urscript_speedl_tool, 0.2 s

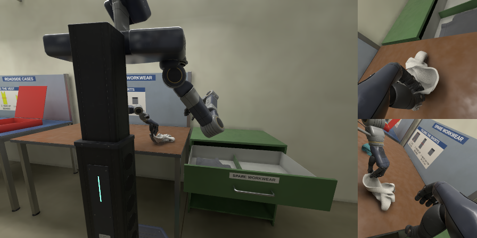R 82 167 1009, -25 94 24, -68 -34 65, 57, tips 15 11 125, 21 83 125, 4 83 126, -13 84 122, -27 85 110. L -195 319 1019, -1 100 0, -81 -1 -59, 0, tips 15 -37 126, 21 -53 126, 4 -52 125, -13 -47 121, -28 -49 109. Base. Camera 1199, 0 18 98, 100 -1 0

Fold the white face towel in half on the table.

speedl(in_tool([0.000, 0.000, 0.000, 0.00, 0.00, 0.00]), a=5) # right
rq_move(104) # right
set_thumb([0.000, 0.000, 0.000]) # right
set_index([0.000, 0.000, 0.000]) # right
set_middle([0.000, 0.000, 0.000]) # right
set_ring([0.000, 0.000, 0.000]) # right
set_little([0.000, 0.000, 0.000]) # right
speedl(in_tool([-0.013, -0.019, -0.108, 0.05, 0.03, -0.08]), a=5) # left
rq_move(255) # left
set_thumb([0.000, 0.000, 0.000]) # left
set_index([0.000, 0.000, 0.000]) # left
set_middle([0.000, 0.000, 0.000]) # left
set_ring([0.000, 0.000, 0.000]) # left
set_little([0.000, 0.000, 0.000]) # left
set_base([0.000, 0.000, 0.00])
